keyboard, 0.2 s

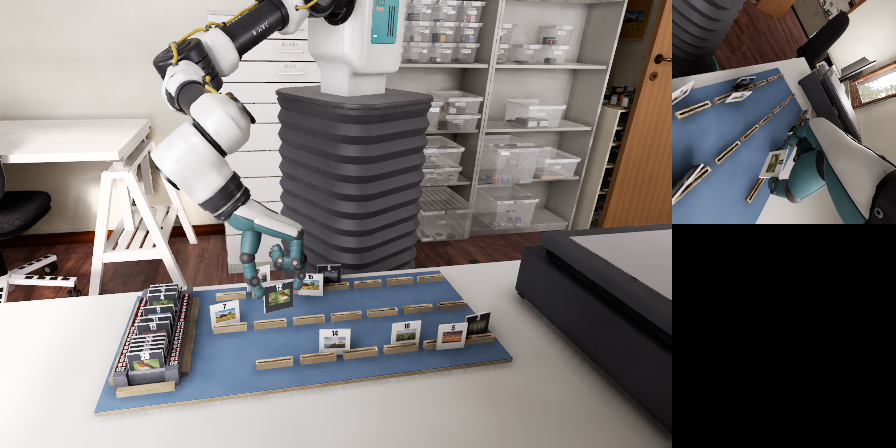R -77 344 569, 11 97 -24, 90 0 43, 27, tips 15 17 124, 15 75 125, 7 43 69, -10 41 61, -22 40 55. Base. Camera 460, 1 39 92, 100 -2 0

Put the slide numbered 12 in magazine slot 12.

> r1 w1 x15 B 8 -18 -3.7
